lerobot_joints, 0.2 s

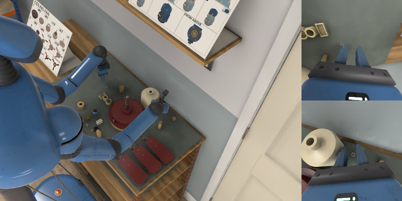R joints -9 28 65 20 -49 152, 736 -54 854, 64 36 -68, 50 -87 0, 30. L joints 8 24 88 -7 -107 -27, 581 307 878, 7 12 -99, 29 95 13, 28. Torso joints 666. Base. Camera -131 -798 2284, 45 44 -78, 75 -66 6
{"right_j1.pos": -8.9, "right_j2.pos": 27.6, "right_j3.pos": 65.3, "right_j4.pos": 20.1, "right_j5.pos": -49.4, "right_j6.pos": 151.9, "right_grip.pos": 32, "left_j1.pos": 7.6, "left_j2.pos": 24.3, "left_j3.pos": 87.5, "left_j4.pos": -6.7, "left_j5.pos": -107.1, "left_j6.pos": -26.7, "left_grip.pos": 30, "t1.pos": 666.4, "forward.pos": 0.0, "left.pos": 0.0, "turn_left.pos": 0.0}

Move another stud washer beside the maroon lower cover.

{"right_j1.pos": -8.9, "right_j2.pos": 27.7, "right_j3.pos": 65.3, "right_j4.pos": 20.0, "right_j5.pos": -49.5, "right_j6.pos": 151.9, "right_grip.pos": 32, "left_j1.pos": 8.0, "left_j2.pos": 24.0, "left_j3.pos": 89.3, "left_j4.pos": -6.5, "left_j5.pos": -107.4, "left_j6.pos": -34.4, "left_grip.pos": 30, "t1.pos": 666.4, "forward.pos": 0.0, "left.pos": -0.1, "turn_left.pos": 0.0}
